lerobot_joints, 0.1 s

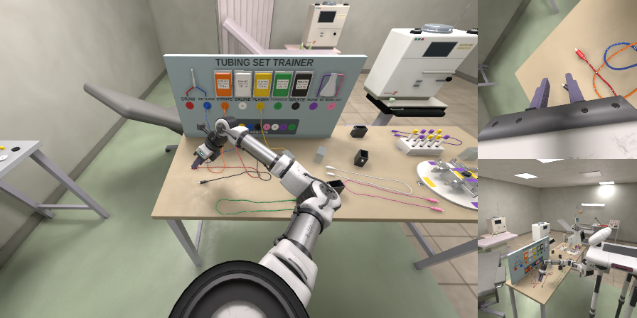R joints 45 71 -78 101 -85 77 -7, 745 171 103, -1 58 -82, 87 -40 -30, 32. Torso joints 682. Base. Head 0 45. Camera 251 0 626, 71 0 -71, 0 -100 0
{"j1.pos": 44.7, "j2.pos": 71.5, "j3.pos": -78.3, "j4.pos": 101.5, "j5.pos": -84.6, "j6.pos": 76.6, "j7.pos": -7.3, "grip.pos": 30, "t1.pos": 682.1, "forward.pos": 0.0, "left.pos": 0.0, "turn_left.pos": 0.0, "pan.pos": 0.0, "tilt.pos": 45.0}

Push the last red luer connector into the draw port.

{"j1.pos": 43.5, "j2.pos": 68.9, "j3.pos": -77.4, "j4.pos": 96.9, "j5.pos": -84.2, "j6.pos": 75.2, "j7.pos": -28.2, "grip.pos": 30, "t1.pos": 682.1, "forward.pos": 0.1, "left.pos": 0.1, "turn_left.pos": 0.0, "pan.pos": 0.2, "tilt.pos": 45.0}
